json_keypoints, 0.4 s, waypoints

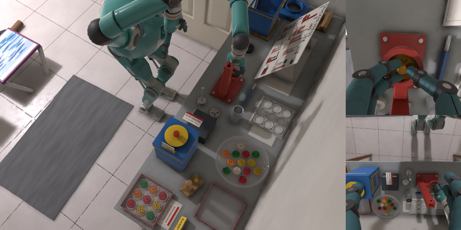R 336 -283 448, 0 0 -100, 0 100 0, 126, tips 0 -75 146, 12 74 147, -12 74 147. L 550 -81 105, 0 1 -100, 100 -7 0, 5, tips 0 13 145, 12 -11 146, -12 -8 146. Base. Camera 730 -982 1440, -22 38 -90, 88 47 -2
{"right": {"points": [336.3, -283.2, 567.6, 336.3, -356.2, 447.5, 336.4, -210.1, 447.6], "thumb": [0.0, -74.9, 145.6], "index": [11.5, 73.6, 146.7], "middle": [-11.5, 73.6, 146.7]}, "left": {"points": [550.5, -81.3, 225.3, 562.8, -81.4, 105.3, 538.1, -79.8, 105.3], "thumb": [0.0, 12.8, 144.9], "index": [11.5, -10.6, 146.2], "middle": [-11.5, -7.6, 146.0]}, "base": [0.0, 0.0, 0.000]}

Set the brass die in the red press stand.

{"right": {"points": [336.2, -283.1, 567.6, 336.2, -356.1, 447.5, 336.4, -210.0, 447.6]}, "left": {"points": [550.4, -81.3, 224.5, 564.7, -81.6, 104.5, 536.1, -79.7, 104.5], "thumb": [0.0, 15.5, 145.0], "index": [11.5, -13.3, 146.3], "middle": [-11.5, -10.2, 146.2]}}
